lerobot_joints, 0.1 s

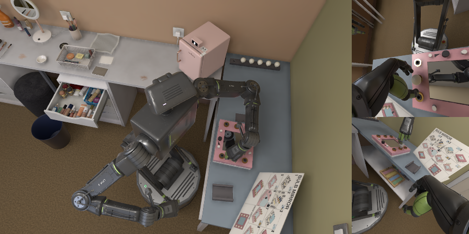R joints -40 56 21 135 86 -62 -24, 237 -244 119, -18 20 -96, 65 76 3, 26, tips 15 18 124, 15 75 126, 6 43 74, -10 40 66, -21 39 59. L joints 59 51 -73 117 84 -84 -61, 353 190 120, 20 31 -93, 51 78 36, 49, tips 15 -15 125, 24 -78 125, 6 -79 125, -10 -40 66, -21 -39 60. Torso joints 442. Base. Camera 406 -414 1441, -31 38 -87, 78 62 0
{"right_j1.pos": -40.2, "right_j2.pos": 56.4, "right_j3.pos": 21.5, "right_j4.pos": 135.1, "right_j5.pos": 85.8, "right_j6.pos": -62.2, "right_j7.pos": -24.5, "right_grip.pos": 28, "right_thumb_x.pos": 14.8, "right_thumb_y.pos": 17.9, "right_thumb_z.pos": 124.3, "right_index_x.pos": 15.0, "right_index_y.pos": 75.4, "right_index_z.pos": 125.7, "right_middle_x.pos": 6.4, "right_middle_y.pos": 43.3, "right_middle_z.pos": 74.0, "right_ring_x.pos": -9.9, "right_ring_y.pos": 39.7, "right_ring_z.pos": 65.7, "right_little_x.pos": -21.0, "right_little_y.pos": 39.2, "right_little_z.pos": 59.4, "left_j1.pos": 59.2, "left_j2.pos": 51.4, "left_j3.pos": -72.5, "left_j4.pos": 116.9, "left_j5.pos": 83.7, "left_j6.pos": -84.4, "left_j7.pos": -61.1, "left_grip.pos": 51, "left_thumb_x.pos": 15.0, "left_thumb_y.pos": -14.7, "left_thumb_z.pos": 124.7, "left_index_x.pos": 24.0, "left_index_y.pos": -78.3, "left_index_z.pos": 125.2, "left_middle_x.pos": 6.5, "left_middle_y.pos": -78.9, "left_middle_z.pos": 125.1, "left_ring_x.pos": -9.9, "left_ring_y.pos": -40.2, "left_ring_z.pos": 65.8, "left_little_x.pos": -21.1, "left_little_y.pos": -39.4, "left_little_z.pos": 59.8, "t1.pos": 441.8, "forward.pos": 0.0, "left.pos": 0.0, "turn_left.pos": 0.0}

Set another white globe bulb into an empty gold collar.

{"right_j1.pos": -40.2, "right_j2.pos": 56.4, "right_j3.pos": 21.5, "right_j4.pos": 135.2, "right_j5.pos": 85.7, "right_j6.pos": -62.2, "right_j7.pos": -24.5, "right_grip.pos": 27, "right_thumb_x.pos": 14.8, "right_thumb_y.pos": 17.5, "right_thumb_z.pos": 124.3, "right_index_x.pos": 15.0, "right_index_y.pos": 75.1, "right_index_z.pos": 125.7, "right_middle_x.pos": 6.4, "right_middle_y.pos": 43.4, "right_middle_z.pos": 74.2, "right_ring_x.pos": -9.9, "right_ring_y.pos": 39.8, "right_ring_z.pos": 65.8, "right_little_x.pos": -21.6, "right_little_y.pos": 39.2, "right_little_z.pos": 59.0, "left_j1.pos": 58.8, "left_j2.pos": 52.8, "left_j3.pos": -70.6, "left_j4.pos": 118.4, "left_j5.pos": 82.7, "left_j6.pos": -82.5, "left_j7.pos": -49.0, "left_grip.pos": 51, "left_thumb_x.pos": 14.8, "left_thumb_y.pos": -14.9, "left_thumb_z.pos": 124.7, "left_index_x.pos": 24.1, "left_index_y.pos": -78.4, "left_index_z.pos": 125.1, "left_middle_x.pos": 6.5, "left_middle_y.pos": -78.9, "left_middle_z.pos": 125.0, "left_ring_x.pos": -10.0, "left_ring_y.pos": -40.4, "left_ring_z.pos": 65.9, "left_little_x.pos": -20.8, "left_little_y.pos": -39.3, "left_little_z.pos": 59.8, "t1.pos": 441.8, "forward.pos": -0.1, "left.pos": 0.0, "turn_left.pos": 0.0}
